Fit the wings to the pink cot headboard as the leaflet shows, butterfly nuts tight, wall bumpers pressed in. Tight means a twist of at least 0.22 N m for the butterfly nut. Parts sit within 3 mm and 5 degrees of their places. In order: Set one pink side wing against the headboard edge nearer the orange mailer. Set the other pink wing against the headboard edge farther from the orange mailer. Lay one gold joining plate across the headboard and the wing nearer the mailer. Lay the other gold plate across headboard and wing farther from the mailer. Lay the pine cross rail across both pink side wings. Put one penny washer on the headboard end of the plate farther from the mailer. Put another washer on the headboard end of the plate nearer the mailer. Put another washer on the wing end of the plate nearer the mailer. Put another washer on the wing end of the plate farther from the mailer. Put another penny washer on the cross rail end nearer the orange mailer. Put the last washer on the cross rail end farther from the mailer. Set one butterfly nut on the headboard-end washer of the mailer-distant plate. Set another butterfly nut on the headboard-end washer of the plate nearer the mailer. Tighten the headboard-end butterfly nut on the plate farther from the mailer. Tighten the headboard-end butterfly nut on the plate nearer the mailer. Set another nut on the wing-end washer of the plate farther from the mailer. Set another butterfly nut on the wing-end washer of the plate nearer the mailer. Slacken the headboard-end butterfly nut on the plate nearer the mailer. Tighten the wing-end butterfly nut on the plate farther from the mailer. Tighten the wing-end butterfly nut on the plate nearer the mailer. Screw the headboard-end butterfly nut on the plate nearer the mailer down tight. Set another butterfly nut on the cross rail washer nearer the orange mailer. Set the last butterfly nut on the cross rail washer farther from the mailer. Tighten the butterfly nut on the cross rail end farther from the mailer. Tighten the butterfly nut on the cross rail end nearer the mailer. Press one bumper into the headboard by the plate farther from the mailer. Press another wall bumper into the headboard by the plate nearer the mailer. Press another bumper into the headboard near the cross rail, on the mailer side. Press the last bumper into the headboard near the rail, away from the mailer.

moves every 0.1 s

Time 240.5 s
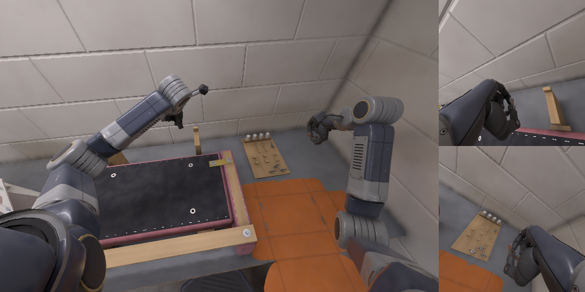C549 R586608356499600500498500600004t518533606i518559608m507545563r490542556l478541551e584610276 L458607376499600500557501418005t518468607i518441608m507455563r489457556l478458551e410582310

B474547548
B471551552
B470552553
B472551552
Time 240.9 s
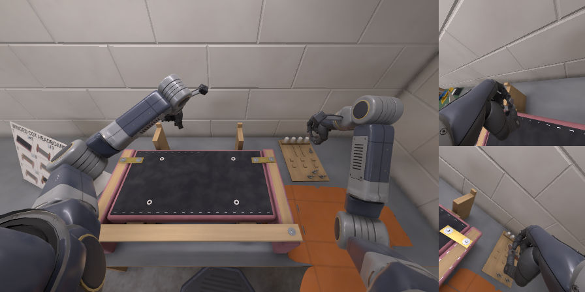C549 R587607356501600500497500600004t518533606i518559608m507545563r490542556l478541551e584611277 L459608376500600500557500418005t518468607i518441608m507455563r489457556l478458551e409582308

B475546548
B478539541
B483530531
B489520520
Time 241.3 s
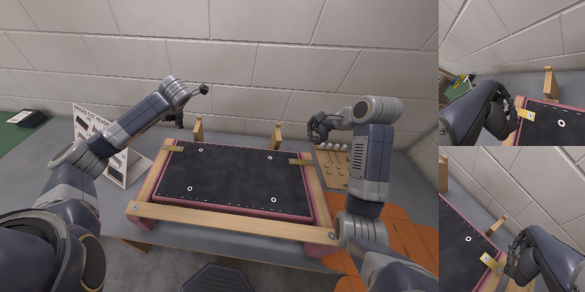C548 R588607357501600500498500600004t518533606i518559608m507545563r490542556l478541551e590611277 L460608377501600500557500418005t518468607i518441608m507455563r489457556l478458551e416582312

B496509509
Rt499503498i501494497r500501499
hold
hold
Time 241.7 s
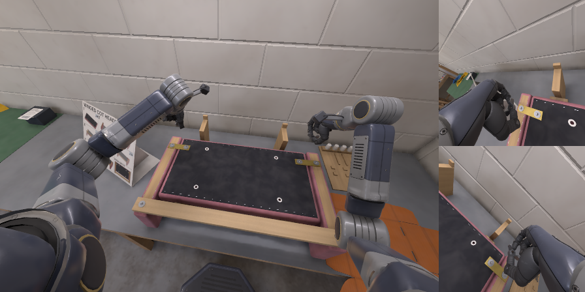C549 R588608357500600500498500600004t518533606i518559608m507545563r490543556l478541551e588610277 L460608377500600500557500418005t518468607i518441608m507455563r489457556l478458551e414582312

Lt499496498
hold
hold
hold
